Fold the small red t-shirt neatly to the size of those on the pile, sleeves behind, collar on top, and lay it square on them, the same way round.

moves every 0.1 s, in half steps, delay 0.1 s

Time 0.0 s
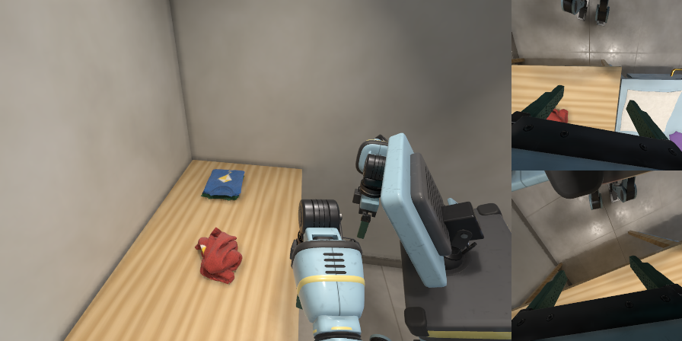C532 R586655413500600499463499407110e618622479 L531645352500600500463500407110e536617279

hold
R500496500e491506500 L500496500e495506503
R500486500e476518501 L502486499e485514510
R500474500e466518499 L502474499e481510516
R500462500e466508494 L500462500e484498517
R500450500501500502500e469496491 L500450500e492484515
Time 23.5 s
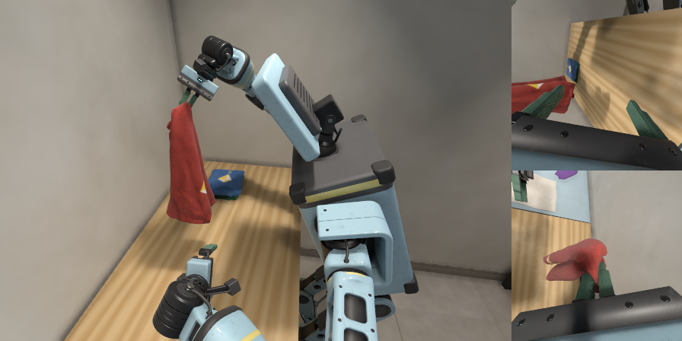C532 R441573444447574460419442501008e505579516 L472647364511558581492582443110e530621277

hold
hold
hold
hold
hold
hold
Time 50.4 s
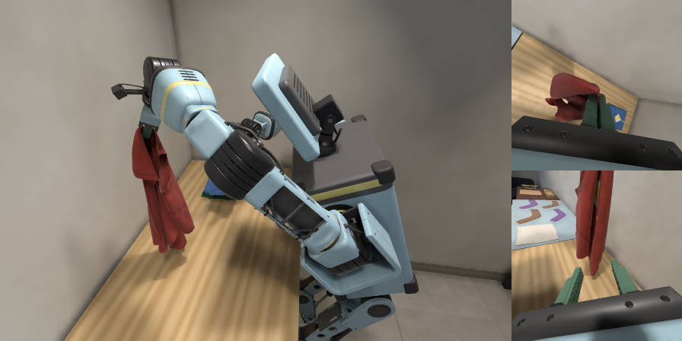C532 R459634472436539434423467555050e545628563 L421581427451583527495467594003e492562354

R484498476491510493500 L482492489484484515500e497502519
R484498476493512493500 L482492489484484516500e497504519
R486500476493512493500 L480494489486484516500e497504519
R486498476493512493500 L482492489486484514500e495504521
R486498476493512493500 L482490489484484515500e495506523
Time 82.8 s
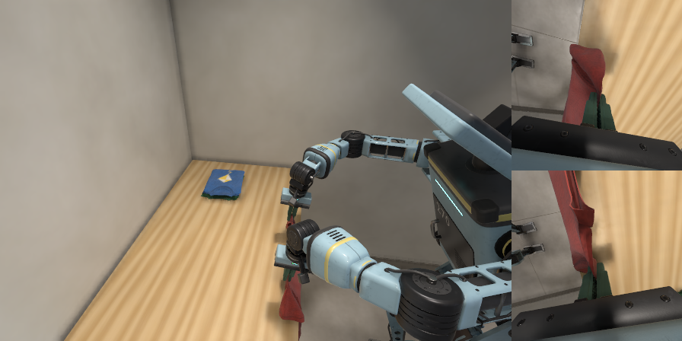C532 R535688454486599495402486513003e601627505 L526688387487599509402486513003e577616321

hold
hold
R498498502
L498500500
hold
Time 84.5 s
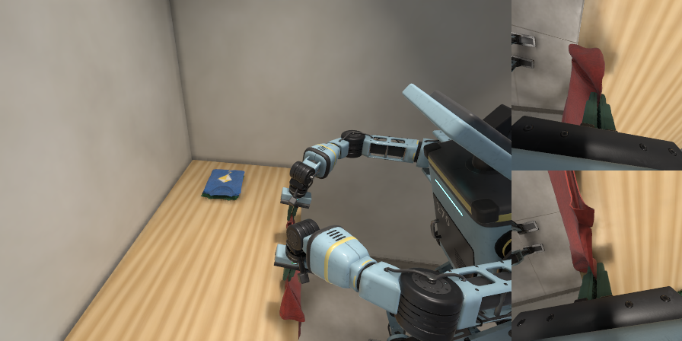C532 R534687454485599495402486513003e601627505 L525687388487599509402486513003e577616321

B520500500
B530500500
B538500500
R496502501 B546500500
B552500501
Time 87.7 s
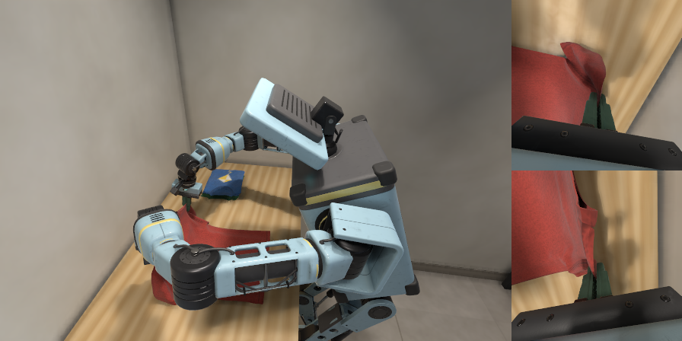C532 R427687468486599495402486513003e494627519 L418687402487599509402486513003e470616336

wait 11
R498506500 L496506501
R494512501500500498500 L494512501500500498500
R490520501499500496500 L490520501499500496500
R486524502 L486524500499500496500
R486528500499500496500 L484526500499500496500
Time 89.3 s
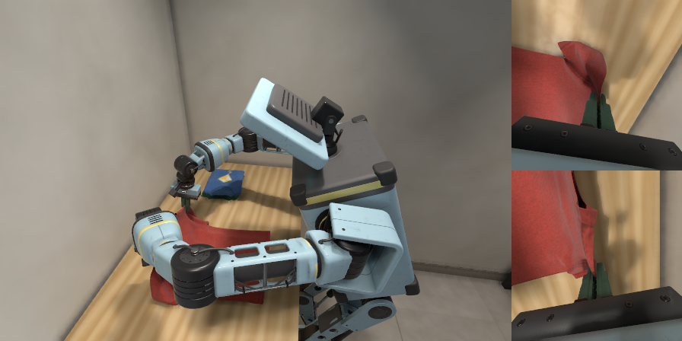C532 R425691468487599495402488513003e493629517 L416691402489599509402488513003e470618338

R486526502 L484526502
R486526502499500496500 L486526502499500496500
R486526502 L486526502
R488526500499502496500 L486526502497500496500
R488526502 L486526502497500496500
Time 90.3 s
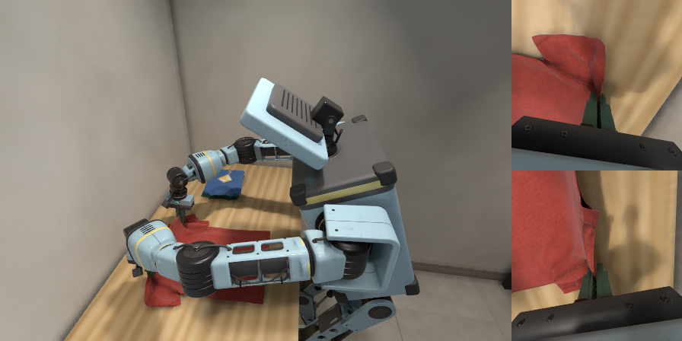C532 R418706469495600493401496514003e490637505 L409706403497600508401496513003e468630352

R488528500499500496500 L488526502499500496500
R488528502499500496500 L490528501499500496500
R488526502499500496500 L488526502
R490522501 L490522501498500498500
R494516501500500498500 L492514499498500498500
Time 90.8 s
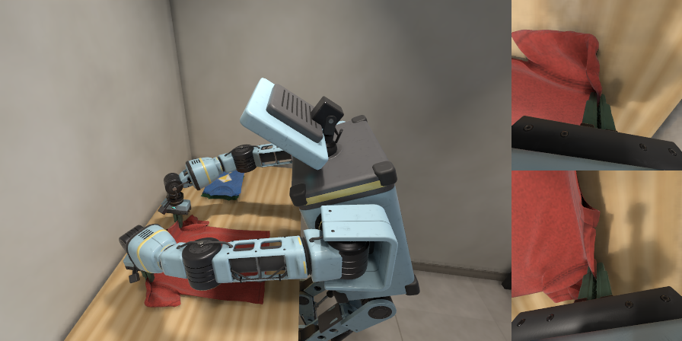C532 R415713470499600493401500514003e488641494 L406713404500600507401499513003e469636361

R496508501 L498508500
hold
hold
hold
hold
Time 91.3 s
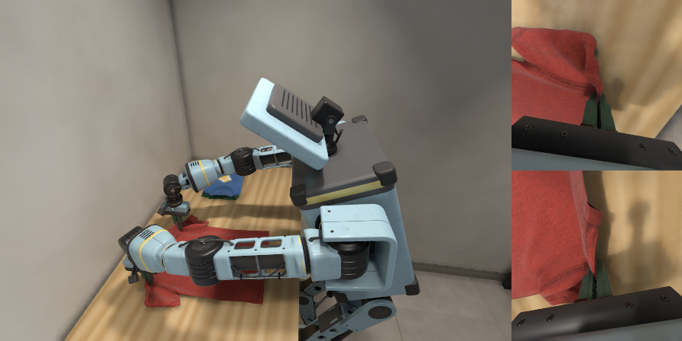C532 R415714470499600493401500514003e488641491 L405714404500600507401499513003e469637363

hold
hold
hold
R500500500500500500539 L500500500500500498539
hold
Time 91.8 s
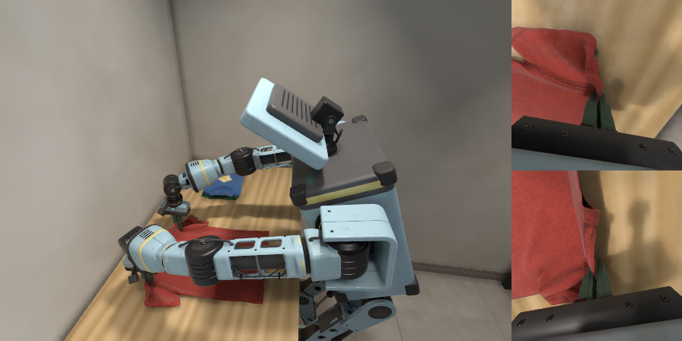C532 R415714470499600493401500514006e488641491 L405714404501600507401500513009e469637363

L500502500
hold
hold
hold
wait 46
R498500500500500502500 L498500500500500502500
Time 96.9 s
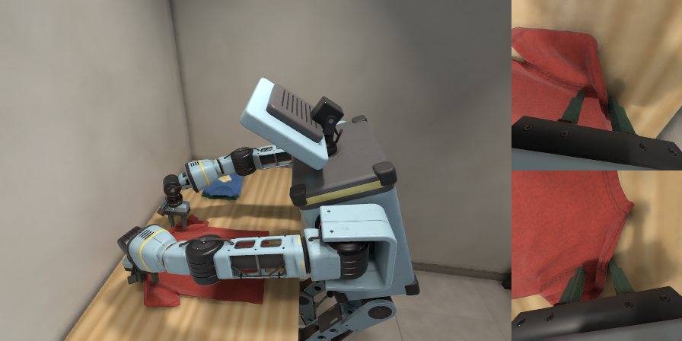C532 R415714470499600493401500514042e488641491 L405714404501600507401500513042e470638364

R494500503501500506500 L494498501501500506500
R488498504502500512500 L488496502504500512500
R480496503503500518500 L480496503505500518500
R476496503503500520500 L476496501503502520500
R474494504503500522500 L476496501503500520500
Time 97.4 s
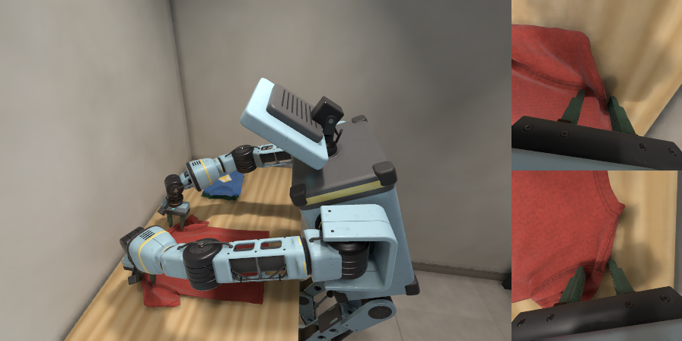C532 R411714470487599495402488513042e489641497 L401713404489599509402488514042e469636358

R477490505503500522500 L476492503503500522500
R478482503503500520500 L476482503503500520500
R480474503503500518500 L480472503503500518500
R484468502502500516500 L484470500502500514500
R486468504502502512500 L486468502502500512500
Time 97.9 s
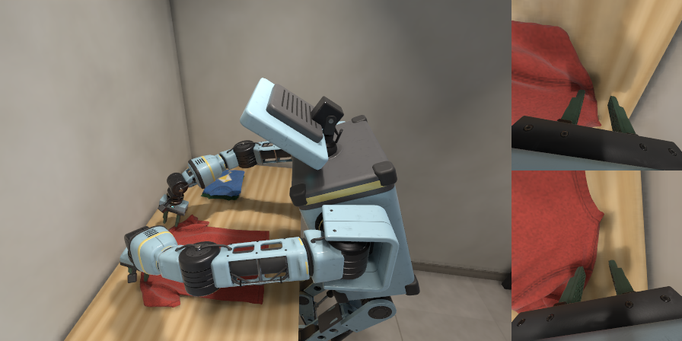C532 R405708471469595497405470513042e490638504 L396708405472595511405471513042e468632352

R486468502501502510500 L486466502502500512500
R488470502501500510500 L490470501501500510500
R492476501501498508500 L492476501501500508500
R500482502501502504500 L496484499501502504500
R516488500500510500500 L501490496498508502500
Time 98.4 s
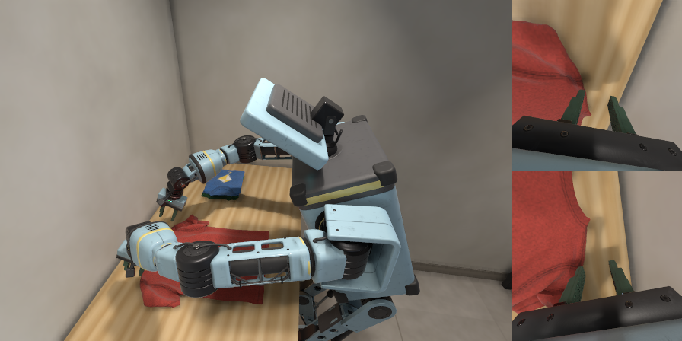C532 R403701472462593498408463513042e490635508 L393701405465593512408463513042e468627349

R532488499498516498500 L507492491494516501500
R550484499495524497500 L514492486492524499500
R563480499495530493500 L516490482492528497500
R564478497495532493500 L518490481490530497500
R564478497495532493500 L518490481490530499500
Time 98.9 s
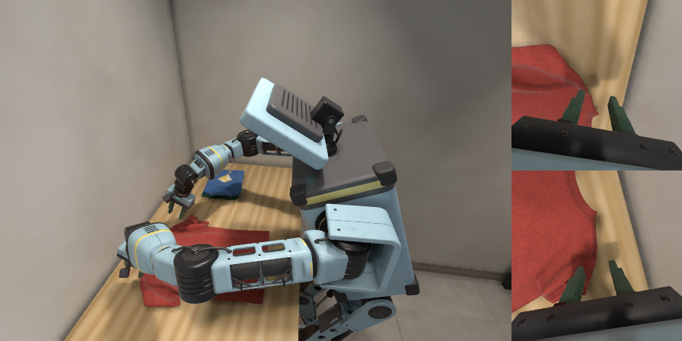C532 R416696471466594503412467535042e493631517 L397698401468594513413465536042e469625343

R566478497493532493500 L518490481490530499500
R566478497493532493500 L516490482490530499500e503484479
R566478497495532493500 L516490484490530497500e505484481
R564480497495532493500 L518488481492530497500e505486479
R564480497495532491500 L518488481492530499500
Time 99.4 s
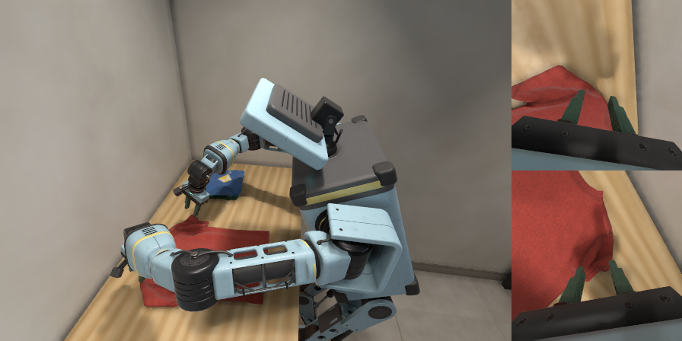C532 R434690470473596507426475562042e498629525 L401695396472595513427470562042e470621337

R566480495495530491500 L517490479490530499500
R566480497495530493500 L515492480490530497500
R566478497493532493500e513488520 L516488482490530497500
R566478497493532493500 L518488481490530499500
R566478495495532493500 L518488481490530499500
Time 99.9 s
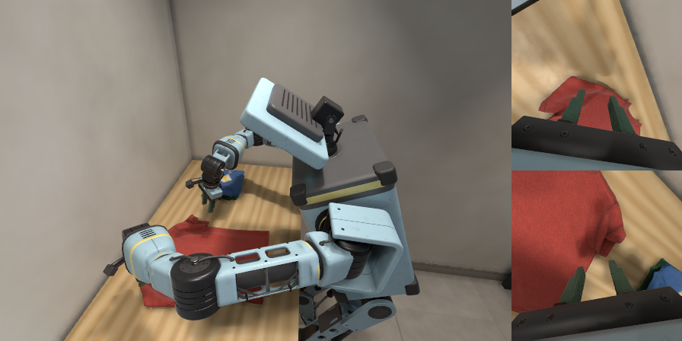C532 R452684469481598507446483583042e501626531 L406692391476596511448478583042e472618332

R566480495495532493500 L515490480490530499500
R564480495495530493500 L516490482490530499500
R566480497495530493500 L516488482490530497500
R566478495493532493500 L515488480490530497500
R566478495493532493500 L518490481492530499500
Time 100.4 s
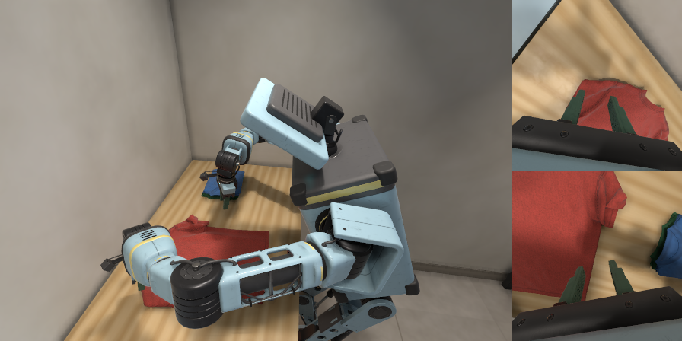C532 R471679468489599506472491596042e505625536 L410689385480598508474487596042e473616327

R566480495495532493500e510488513 L517490479490528499500
R564480495495532493500 L515488480490530499500
R564478495495530493500 L516488482490530497500
R564478495495530493500 L516490482490530497500
R560480495495530493500 L514490482492528499500
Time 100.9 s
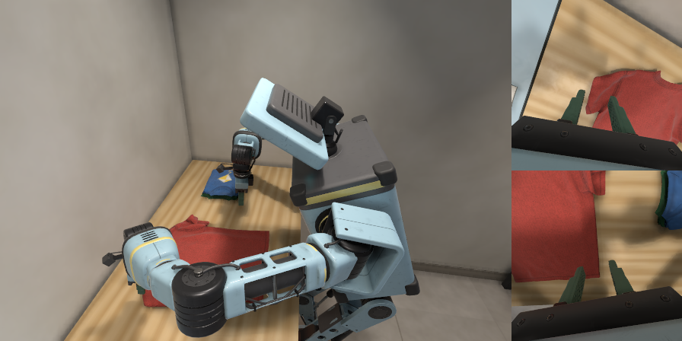C532 R488673466496600503501497600042e508623539 L415686380482598504502496600042e475614322

R548486495495524495500 L512492484494522499500
R532490497497514496500 L509494491496514499500
R514496500497506496500
hold
hold
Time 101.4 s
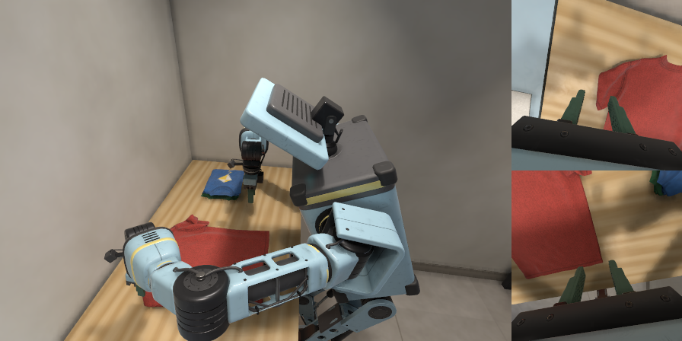C532 R496670466500600500514500599042e509623541 L416685378483599503514499599042e476613320

hold
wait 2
R502500498
L502500500
hold
L500500498
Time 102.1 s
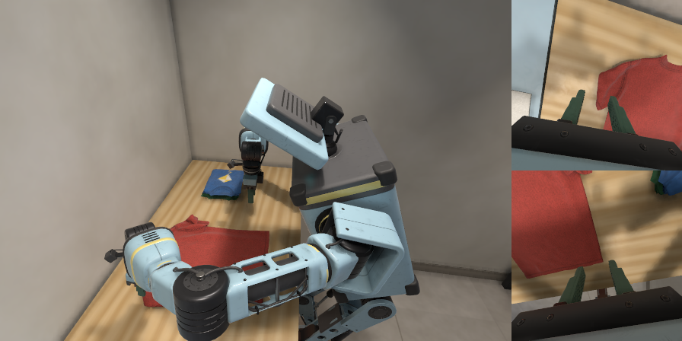C532 R496670465500600500513500599042e509623541 L417685378483599503514499599042e476613320

hold
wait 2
Re500520500
Re497532496
R500502498500500500491e495532493 Le499494504
R500506484 L500504502
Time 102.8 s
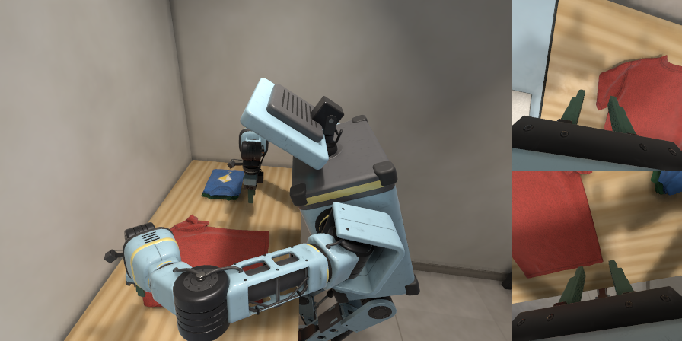C532 R496670465500600500513500599042e509628540 L417685378483599503514499599042e476612320

R499510466 L498504502500500498500
R500516445502500500500 L498510502499498496500
R500520431 L496512503501498496500
R499522425502500500500 L498514502501498494500
R499522425 L498514502501496494500
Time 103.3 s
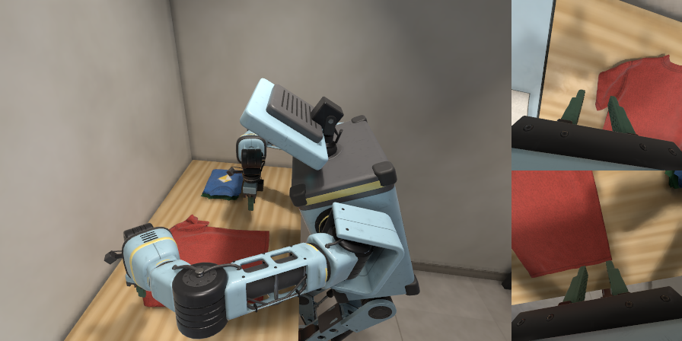C532 R496674452500600501513499599033e498631525 L416688378486599503512499599042e475614322

R499522425502500500500e459486427 L499514504501496496500
R502522427e463478426 L499514504501498496500
R500520427 L498512502501498494500
R500522427500500500500 L498516502501498494500
R500520427 L497512505501498496500
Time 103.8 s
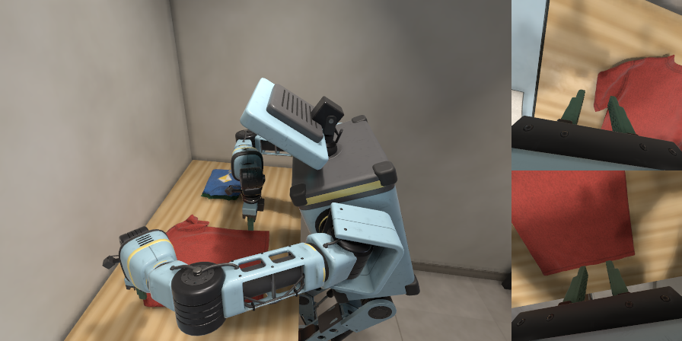C532 R496680432501600503513497599033e488631505 L416691379492600504510497599042e474616325

R501520425502500500500 L498514502499498494500
R501520425 L498514502499498494500
R502522427 L497514505501498496500
R500524427500500502500 L496514503501496496500
R500526429 L497516505501496496500
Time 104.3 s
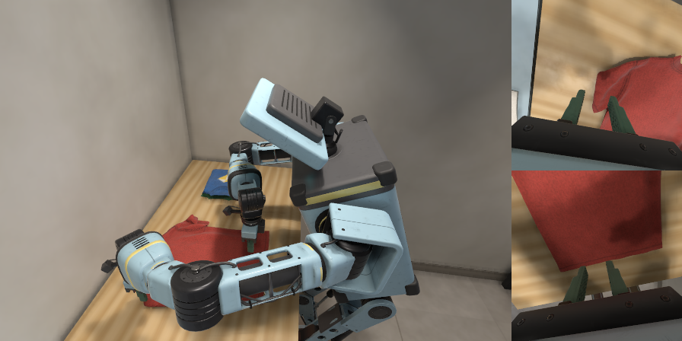C532 R496686412501600504513495599033e486634483 L415695380497600504507496600042e472619328

R504530431500500500500 L499518504501498496500
R504534433 L496520503501498496500
R505542439500500500500 L494526503
R508552446 L493534505500500498500
R510560454 L493536505
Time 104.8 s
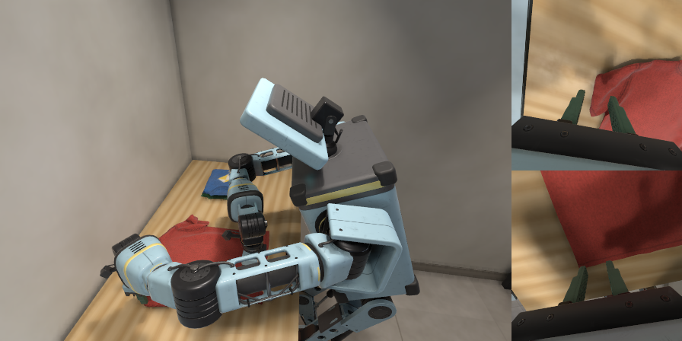C532 R497696394501600505513494599033e488640466 L414701381500600505505495600042e471624332

R510560460e521542461 L493534505
R508548469e520540471 L495528505
R507534479e515532480 L496520503
R503516490e509520491 L496510501
L498504500
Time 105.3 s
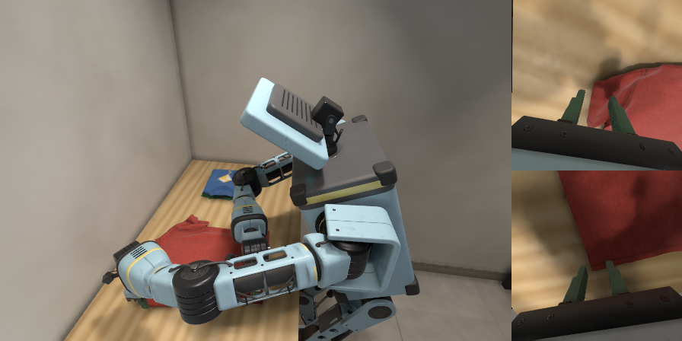C532 R500709386501600506513494599033e493649459 L412709382501600505505495600042e471628336

hold
R502502502
hold
R500504500 L500504502
R500508500 L502510502
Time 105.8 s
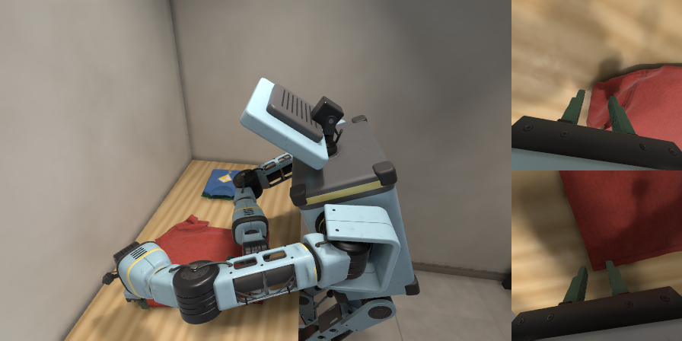C532 R500709386500600505513495599033e493649459 L412709382501600505505495600042e471628336

R502514500 L503516504
R502518500500502500500 L503518504
R502520500 L503520504
R502518500 L503518504
R502514500 L503516504
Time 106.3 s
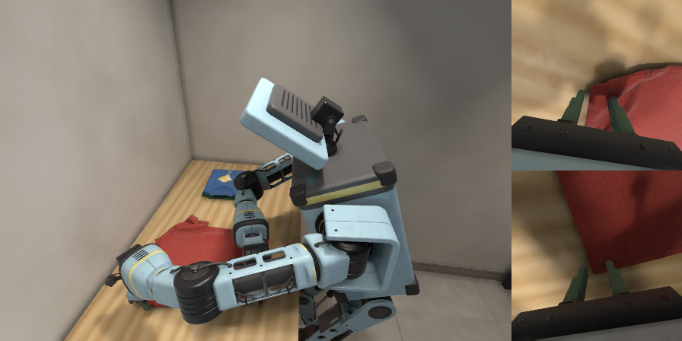C532 R500714386500600505514495599033e494651459 L413714383501600505505495600042e470631337

R502510500 L502512502
hold
hold
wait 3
R500502500 L500502500
R500504500 L500504500
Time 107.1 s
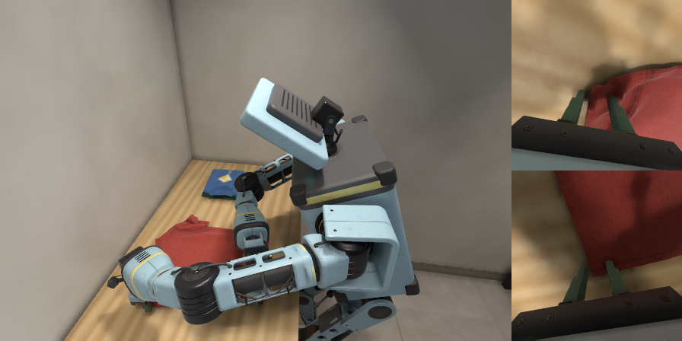C532 R500715386500600505514495599033e494652458 L413715384501600505505495600042e471632338

R500506500 L500506502
R500506500 L500506502
R500506500 L500506500
R500504500 L500506500
R500504500
